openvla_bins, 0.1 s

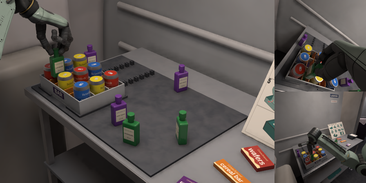R -275 -141 1320, 2 87 49, 86 -26 43, 12, tips 19 41 148, 31 72 150, 7 71 150, -13 52 67. Camera 1556, -1 -87 -49

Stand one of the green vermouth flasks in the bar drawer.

128 134 132 128 128 128 0 128 128 128 128 128 128 128 128 128 128 128 128
